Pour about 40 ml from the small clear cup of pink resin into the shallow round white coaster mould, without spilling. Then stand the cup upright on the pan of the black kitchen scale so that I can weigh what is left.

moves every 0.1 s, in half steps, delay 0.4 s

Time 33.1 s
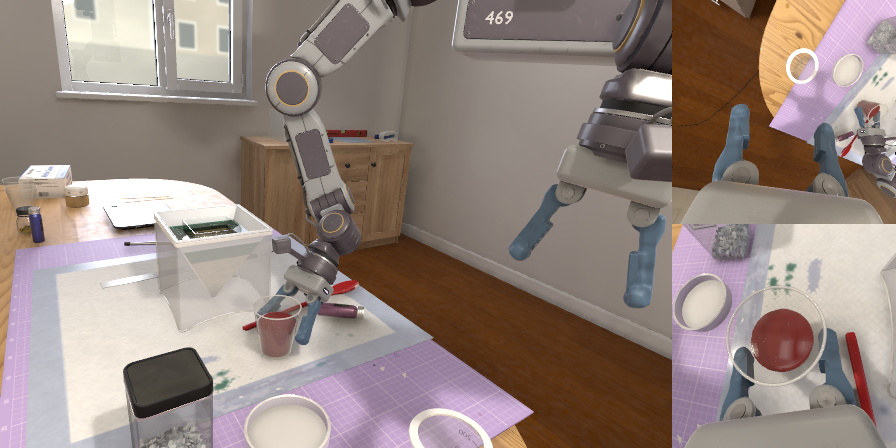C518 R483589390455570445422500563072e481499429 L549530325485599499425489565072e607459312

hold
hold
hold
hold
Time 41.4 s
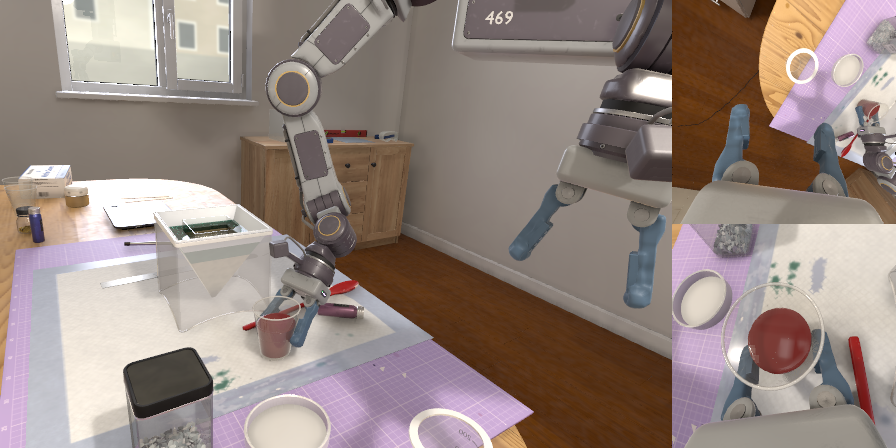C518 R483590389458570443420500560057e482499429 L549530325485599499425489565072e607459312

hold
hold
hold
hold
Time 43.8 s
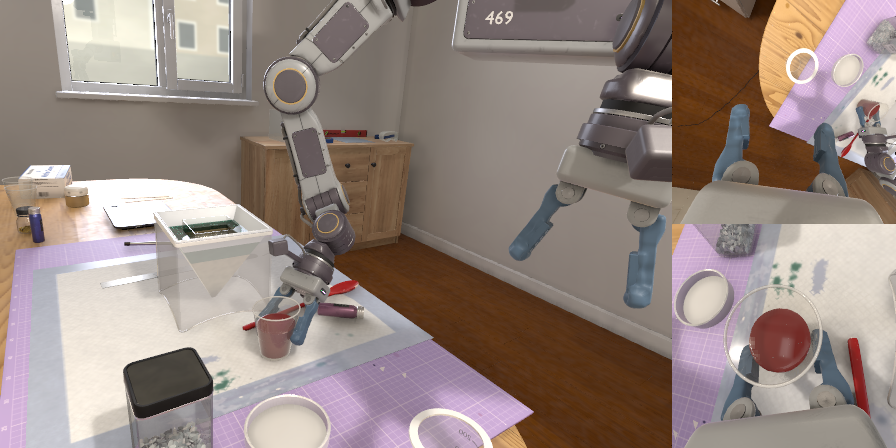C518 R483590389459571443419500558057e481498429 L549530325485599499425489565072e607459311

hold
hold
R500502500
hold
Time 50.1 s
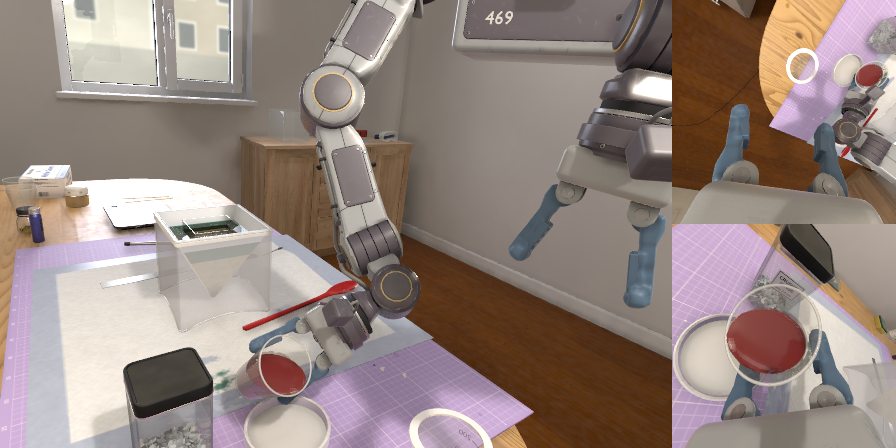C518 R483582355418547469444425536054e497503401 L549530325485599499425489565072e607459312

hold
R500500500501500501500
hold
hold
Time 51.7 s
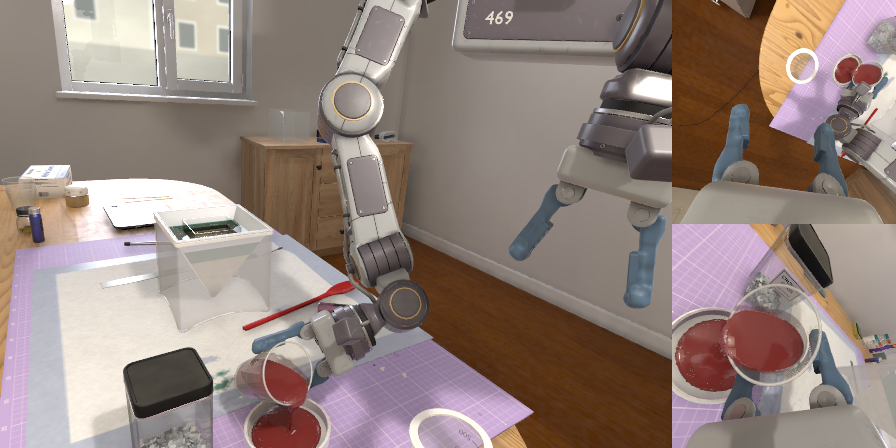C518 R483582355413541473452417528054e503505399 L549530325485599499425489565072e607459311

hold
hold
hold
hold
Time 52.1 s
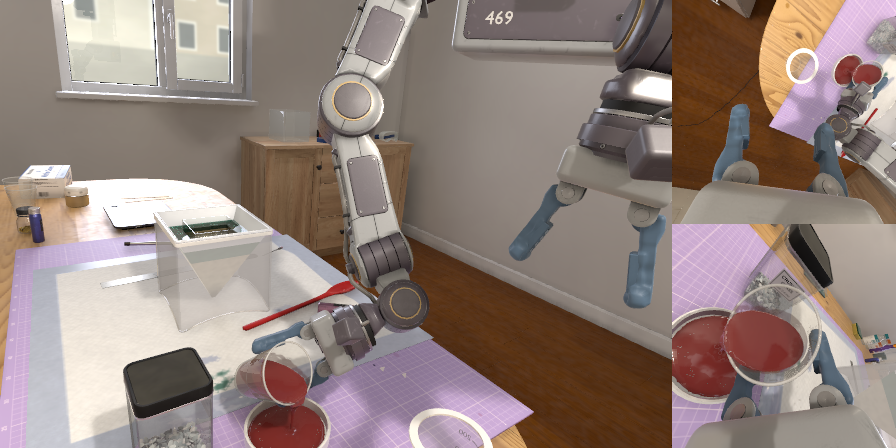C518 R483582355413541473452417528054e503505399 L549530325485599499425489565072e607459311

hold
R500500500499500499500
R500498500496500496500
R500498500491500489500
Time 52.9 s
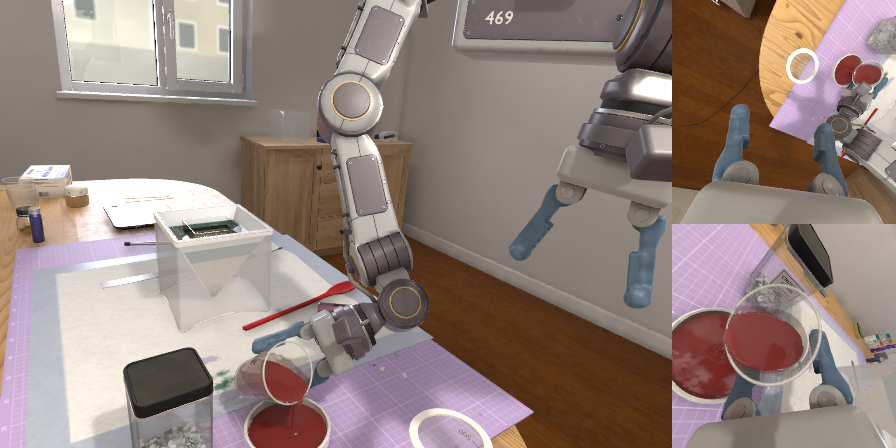C518 R483582355413541472451418529054e503505399 L549530325485599499425489565072e607459311

R504498496466500460500
R507496493466500460500
R510494493465500459500
R515486490465500459500
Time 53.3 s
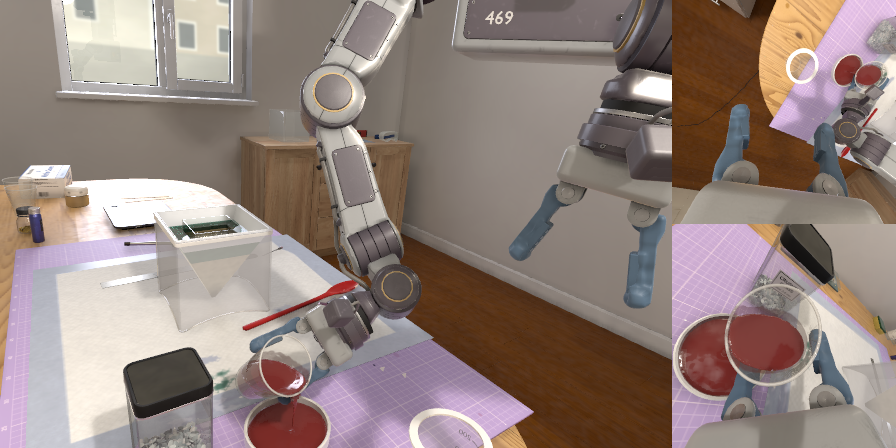C518 R484582355419549467441429537054e497503401 L549530325485599499425489565072e607459311

R515478487465500459500
R518468484465500459500
R519460482466500460500
R521450481466500460500
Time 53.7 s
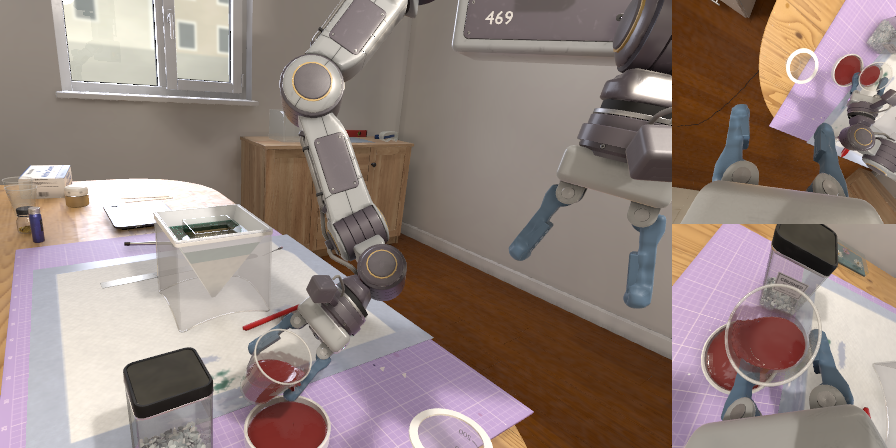C518 R485581354431559458428450548054e490500403 L549530325485599499425489565072e607460311

R521438484466500460500
R516418485473500467500
R511398491481500477500
R505380494
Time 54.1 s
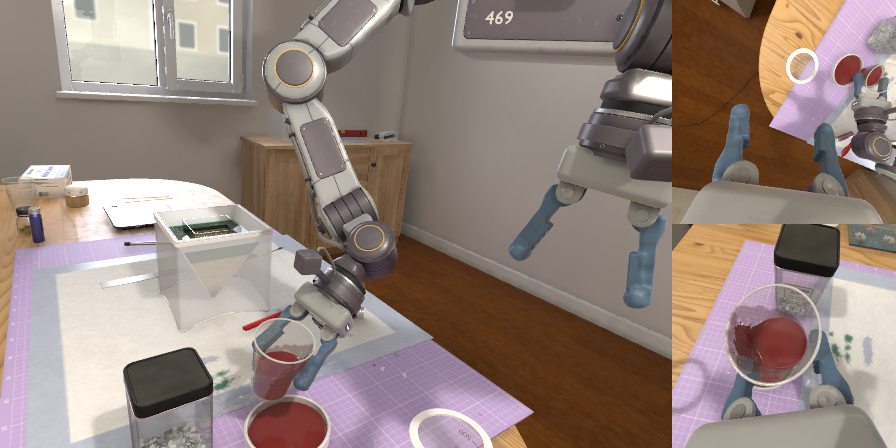C518 R488576352444564447420476555054e484496406 L549530325485599499425489565072e607460311

R503372497494500495500
R500378497
R499392499
R499416499
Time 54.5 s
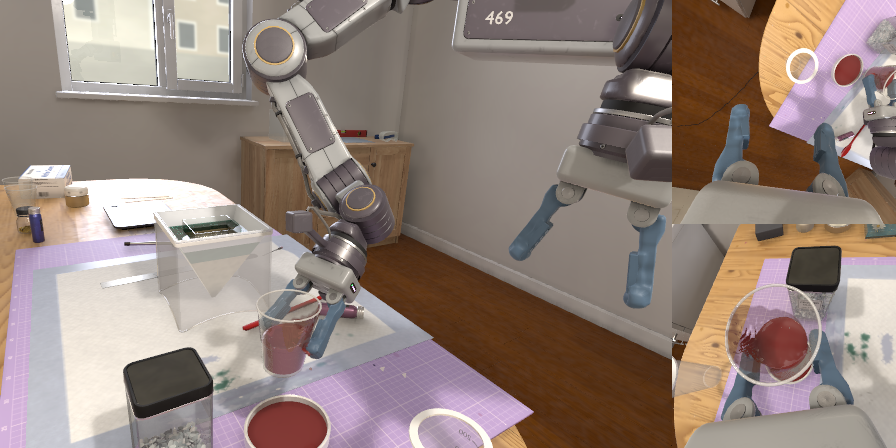C518 R490564350455564438418498557054e476489409 L549530325485599499425489565072e607460311

R499440499
R500466500
hold
R500494500
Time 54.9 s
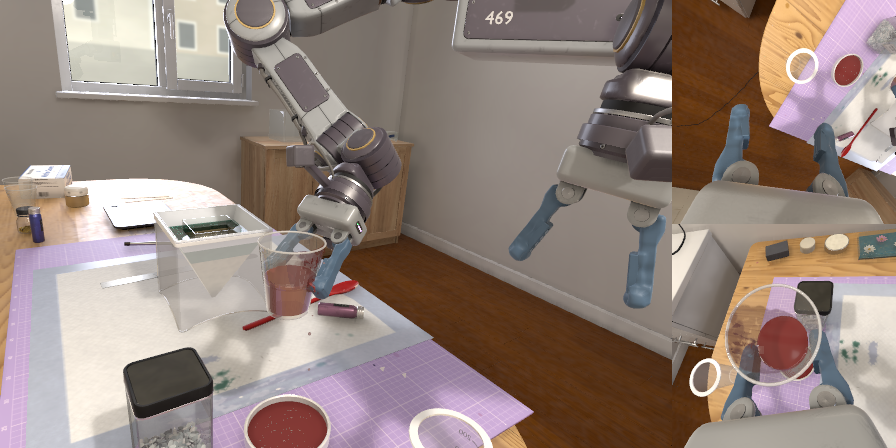C518 R490546350456564437418500557054e469479411 L549530325485599499425489565072e607460311

hold
hold
hold
hold
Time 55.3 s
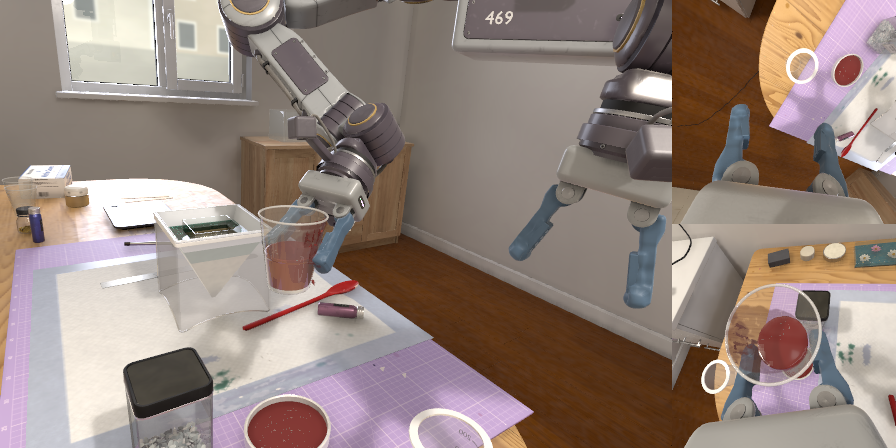C518 R490541350456564437418500557054e467476412 L549530325485599499425489565072e607460311

hold
hold
hold
hold
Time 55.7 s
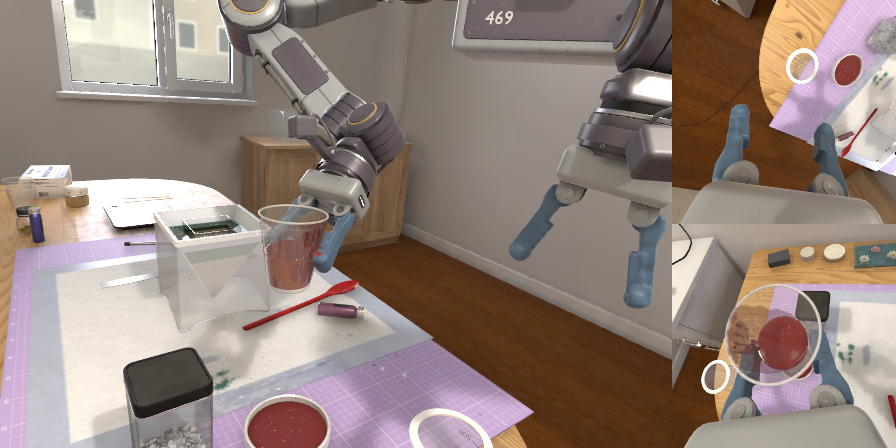C518 R490540350456564437418500557054e467475412 L549530325485599499425489565072e607459312

R500508500
R499518499501500499500
R500540500
R500560500
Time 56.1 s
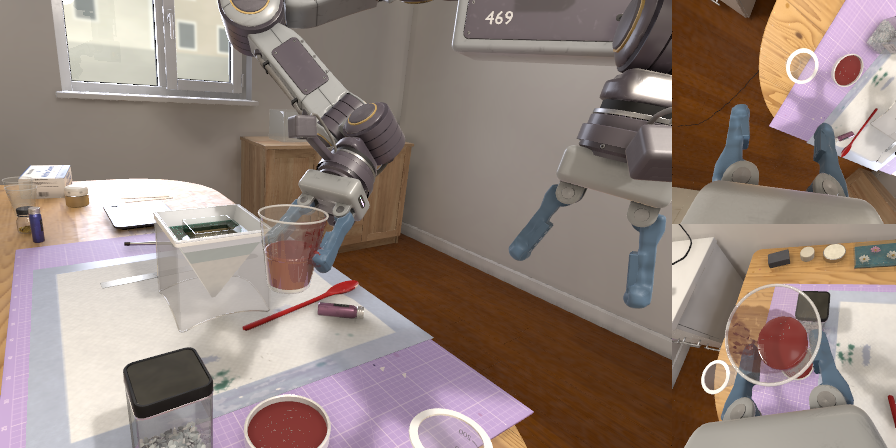C518 R490540350456564437418500557054e467475411 L549530325485599499425489565072e607459312

R500586500
R500606500
R499622501
R499626504503498503500
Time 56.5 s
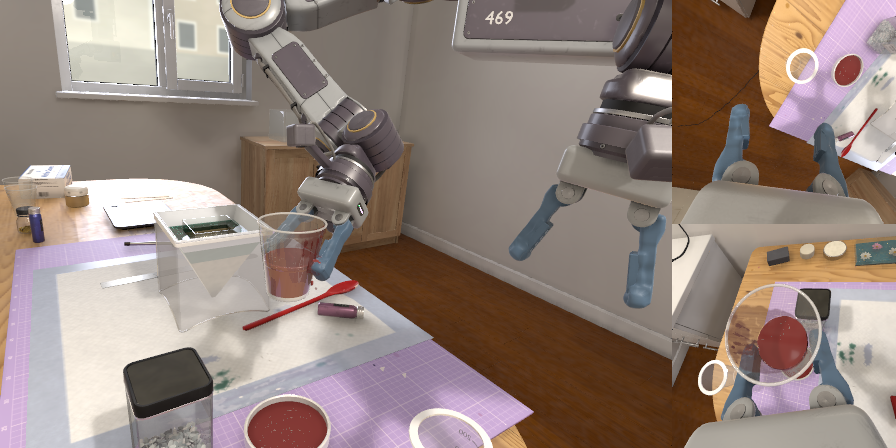C518 R490544350456564437418500557054e468477412 L549530325485599499425489565072e607459312

R495612509512500511500
R491594513521500522500
R485574516528500532500
R481560518532500536500
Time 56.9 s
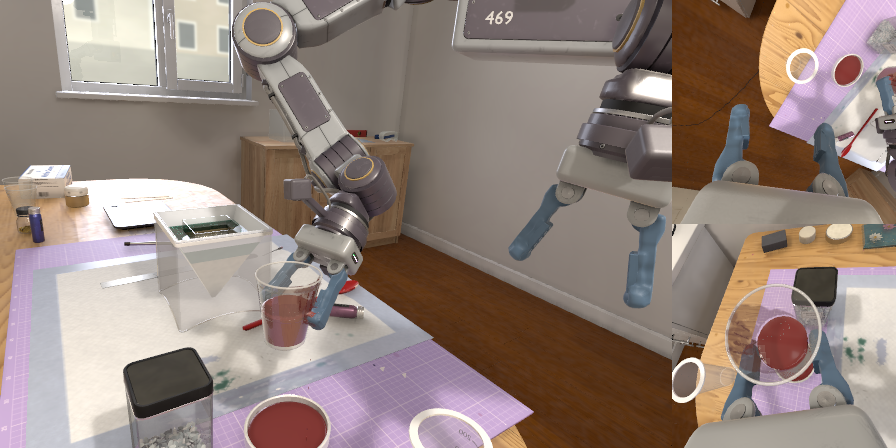C518 R490559349456564437418500557054e472484410 L549530325485599499425489565072e607459312

R481548518532500539500
R481538518534500540500
R482530516534500540500
R485522513534500540500
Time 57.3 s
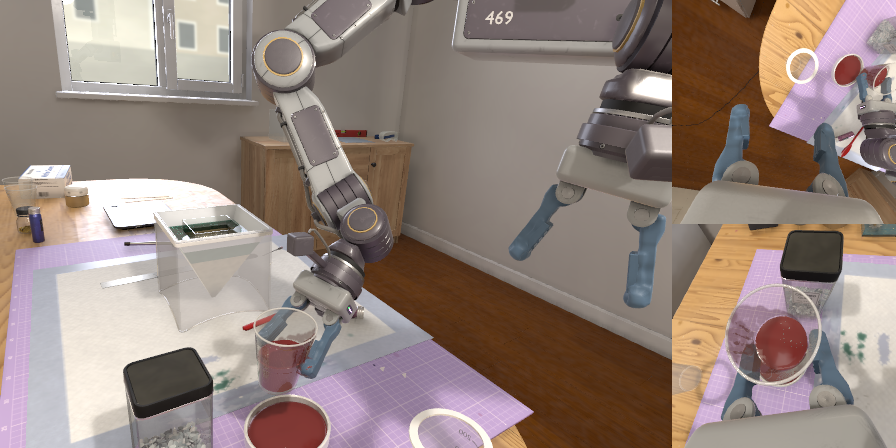C518 R488574351449565443419485556054e480493408 L549530325485599499425489565072e607459311

R486514512534502540500
R490506510532502539500
R493502507532502539500
R495500506532500539500
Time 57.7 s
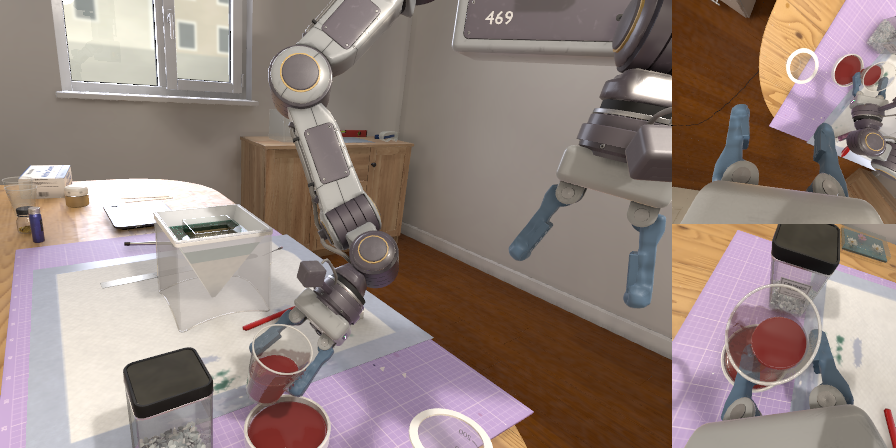C518 R485580354436562454424460551054e486497405 L549530325485599499425489565072e607459312

R497502503532500539500
R499502501531500537500
R499502501527500533500
R501502501524500528500
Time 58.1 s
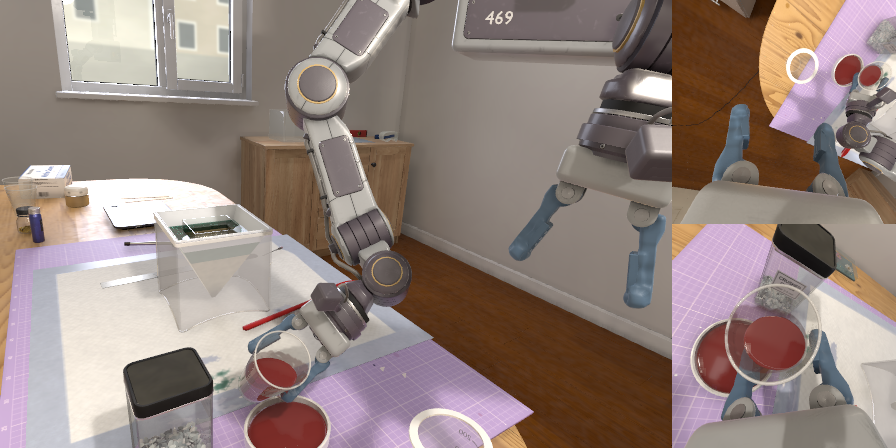C518 R484581355424554465435437543054e492501402 L549530325485599499425489565072e607459312

R501502501518500519500
R501502501512500514500
hold
hold
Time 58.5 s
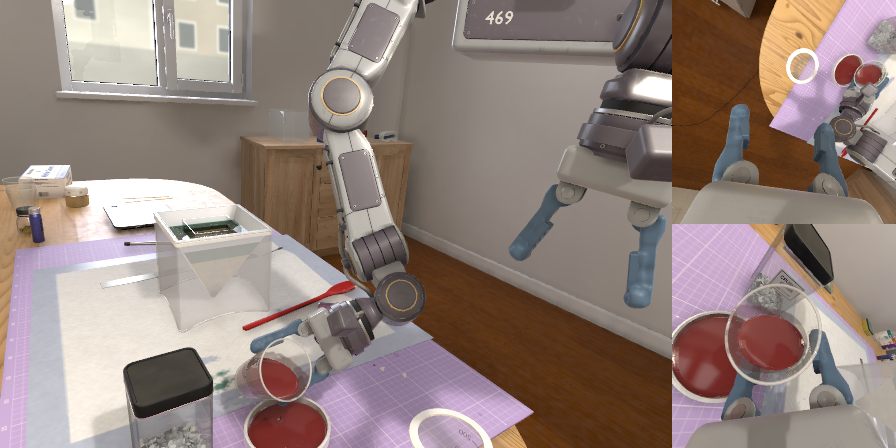C518 R483582355415544472449420531054e500504400 L549530325485599499425489565072e607459312

R499498499500500500500
R500498497496500496500
R499498499493500490500
R500498500487500485500
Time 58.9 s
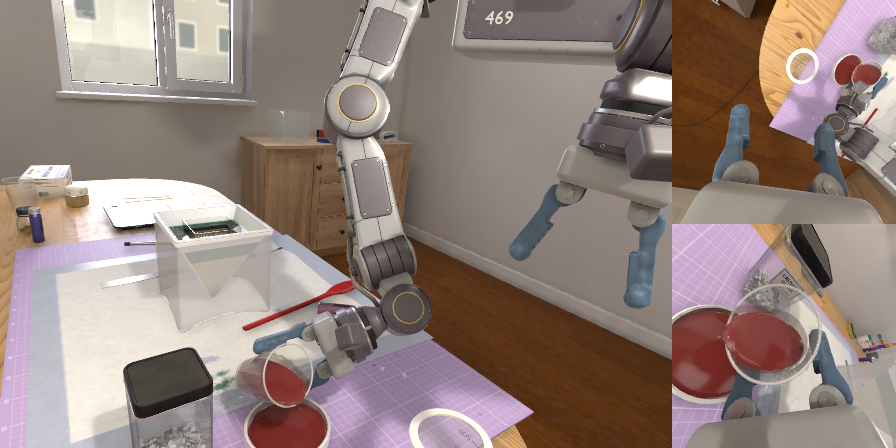C518 R484582356411539475455415526054e505506399 L549530325485599499425489565072e607459312

R500496500481500477500
R500496500475500471500
R501496499472500466500
R503496497469500463500
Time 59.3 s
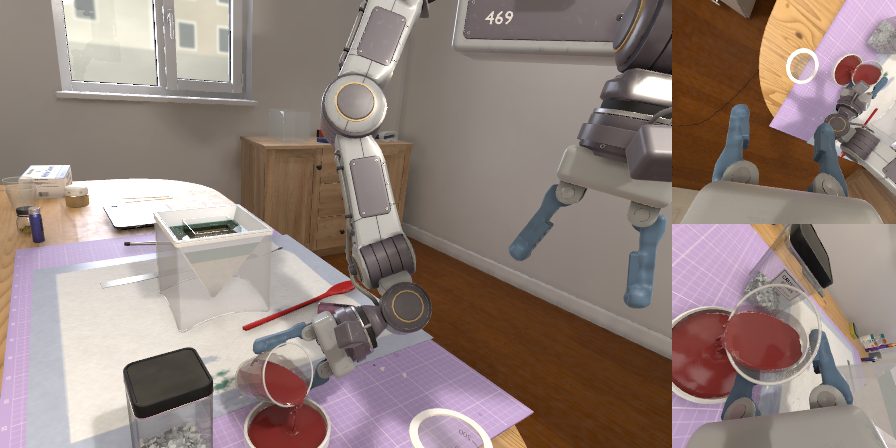C518 R484582355412541474453416528054e505506399 L549530325485599499425489565072e607459311

R504498496468500461500
R505498494466500460500
R507494493466500460500
R511490491466500460500
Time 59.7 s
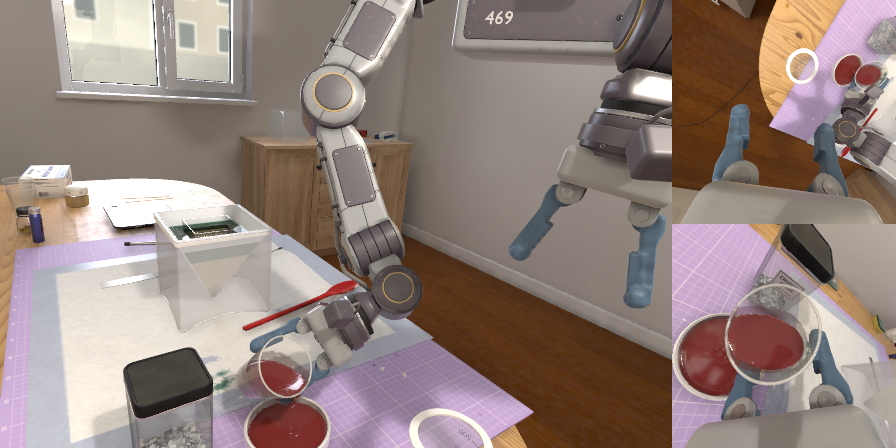C518 R484582355418548469443426536054e497503400 L549530325485599499425489565072e607460311

R514480488468500461500
R518474487468500461500
R519464485468500461500
R519456482468500461500
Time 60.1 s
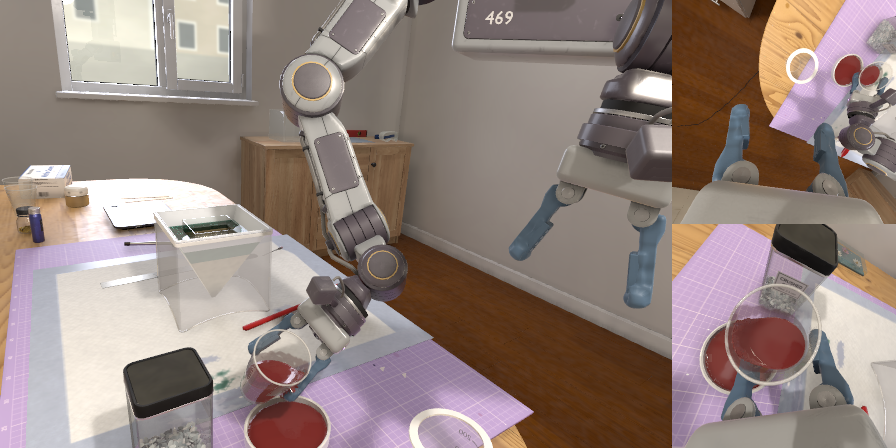C518 R485581354430559459429449548054e490500403 L549530325485599499425489565072e607460311

R519448482468500461500
R518436484469500463500
R514416488475500471500
R510396493
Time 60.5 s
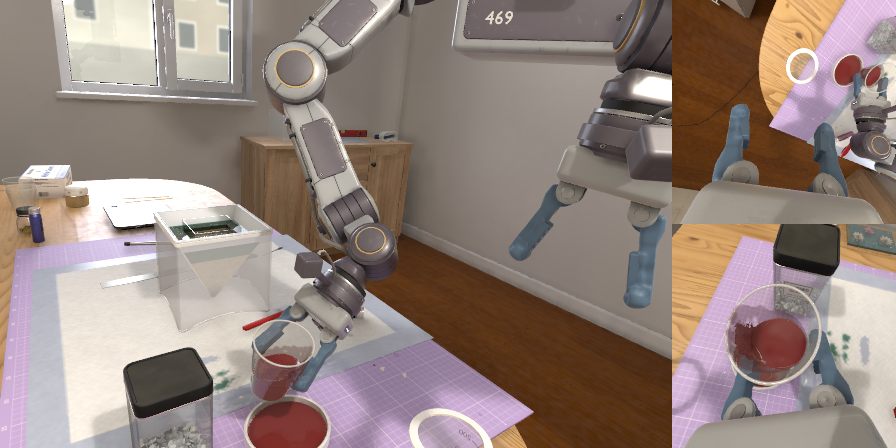C518 R487577352443564449421473555054e484496406 L549530325485599499425489565072e607460311

R504380496
R500374497
R499384499
R499400499
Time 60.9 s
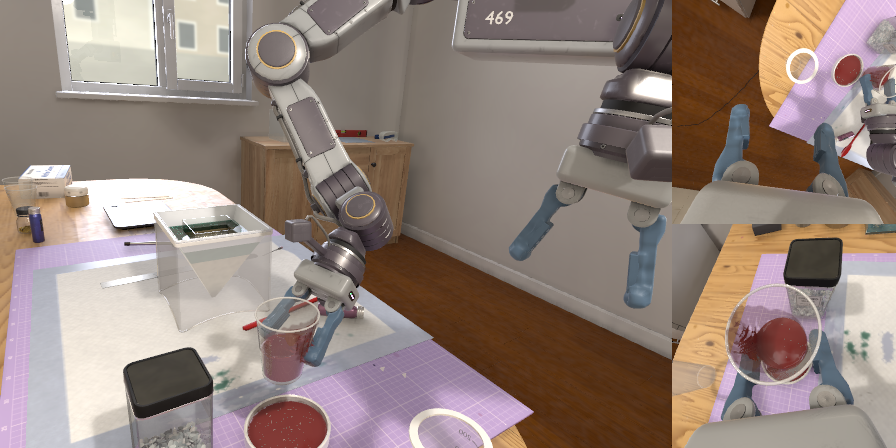C518 R490567350455565439418497557054e477490409 L549530325485599499425489565072e607460311

R500424500500500500500
R500446500
hold
R499484499
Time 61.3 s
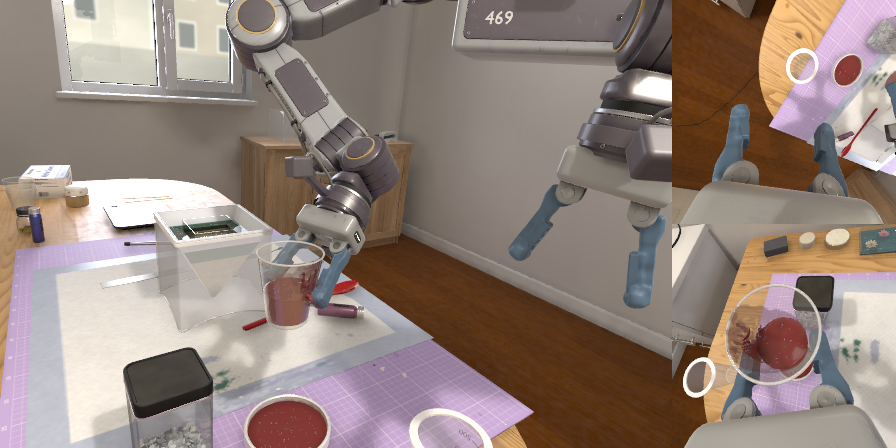C518 R490549350456565438418500557054e470481411 L549530325485599499425489565072e607460311

hold
hold
hold
hold
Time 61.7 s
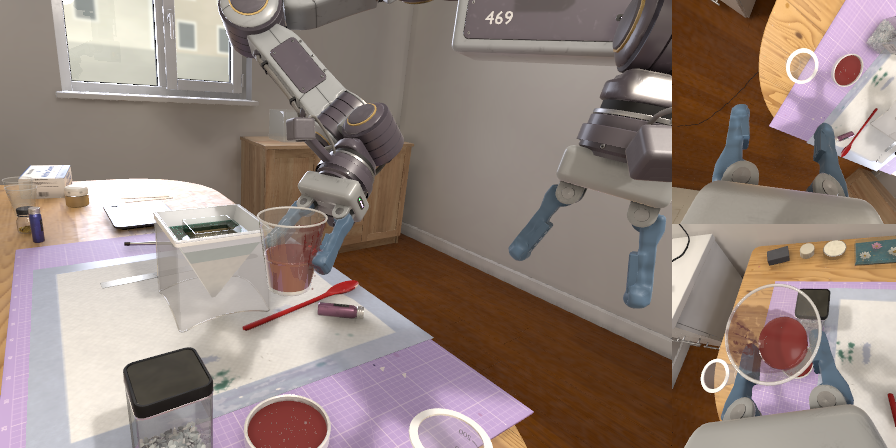C518 R490541350457565438418500557054e467476414 L549530325485599499425489565072e607460311

hold
hold
hold
hold
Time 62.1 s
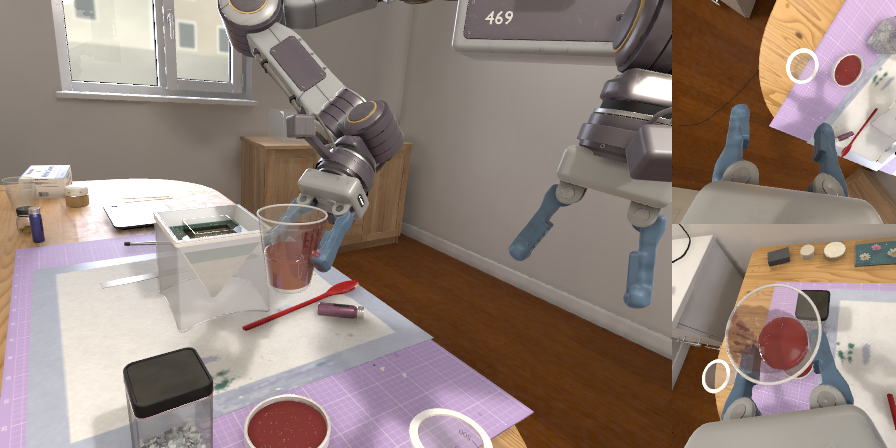C518 R490540350456565438418500557054e467476414 L549530325485599499425489565072e607459311

hold
hold
B500499499
B500497498
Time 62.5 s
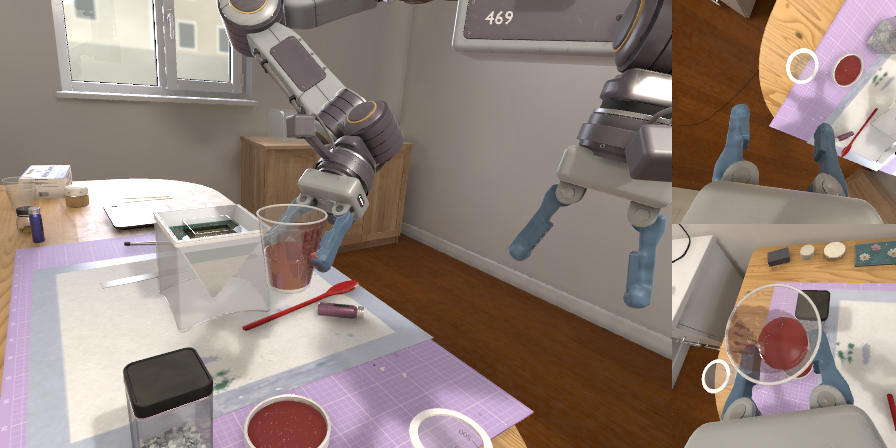C518 R490540350456565438418500557054e467476414 L549530325485599499425489565072e607459312

B499495497
B499494497
B499493496
B499492494
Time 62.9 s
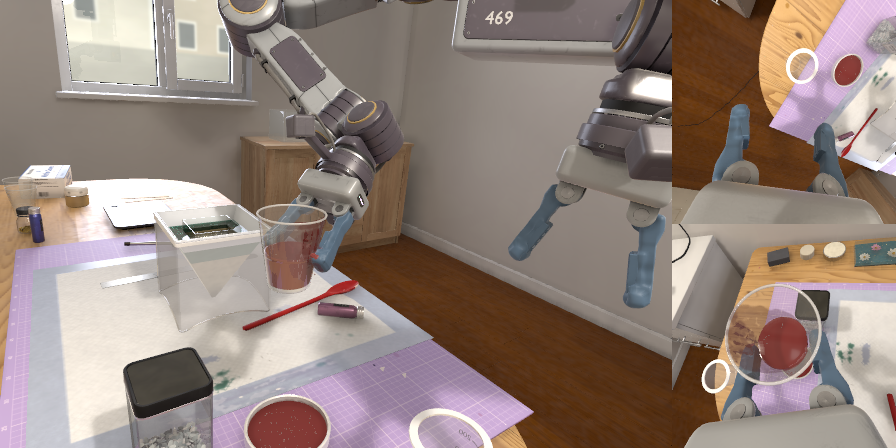C518 R490540350456565438418500557054e467476414 L549530325485599499425489565072e607459312

B499491493
B499490493
B499489493
B499489493
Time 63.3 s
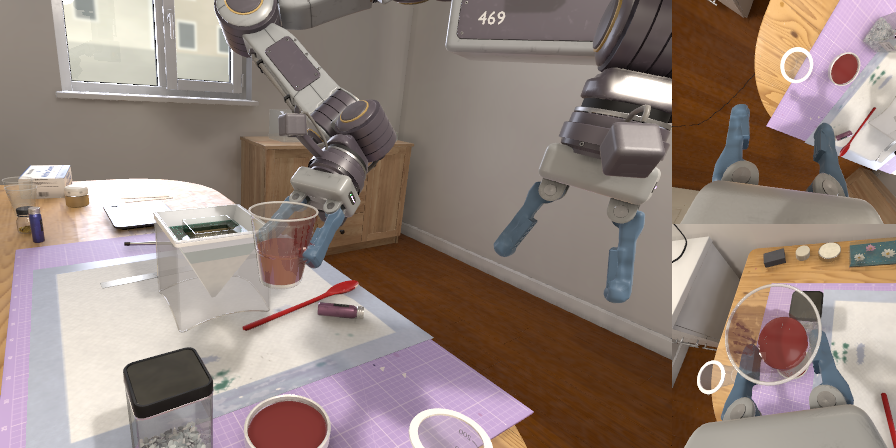C518 R487540353456565438419500558054e465476416 L546530327485599499425489566072e604459313

B499489493
B499490493
B499491494
B499492495
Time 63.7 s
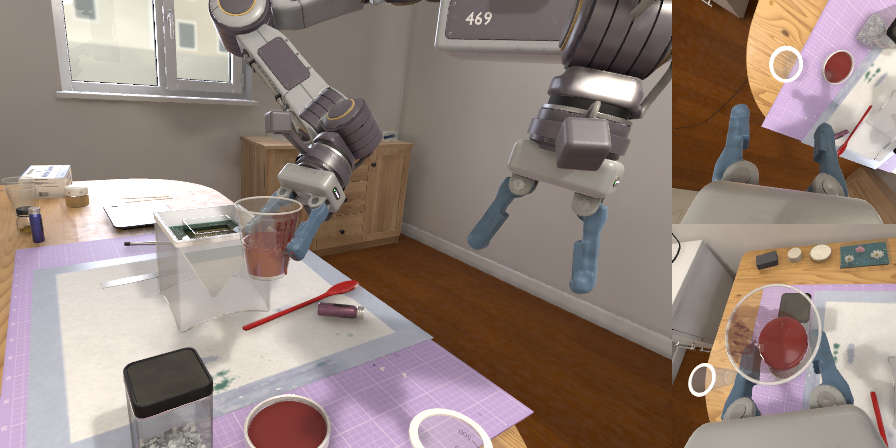C518 R483540357454565439420500560054e462476421 L540530330485599499427489567072e599459314

B499493495
B500494496
B500496497
B500497498
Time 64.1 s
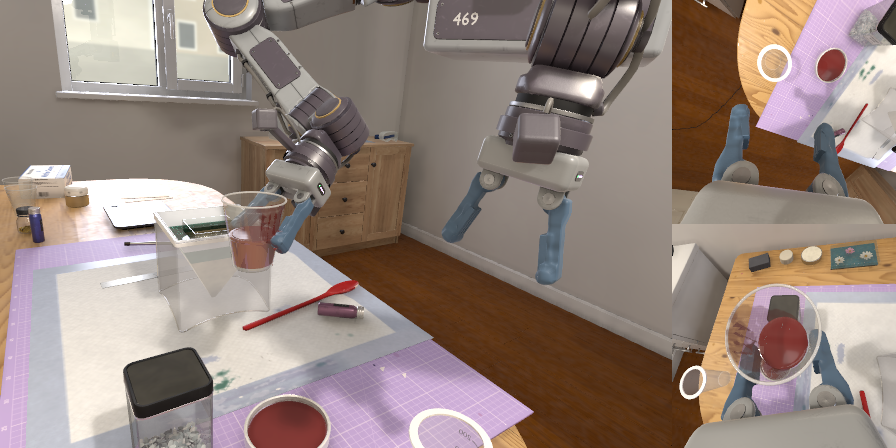C518 R478540361453565440421500561054e459476425 L536530333485599499428489569072e594459316

hold
B500499499
B500498499
B499496497
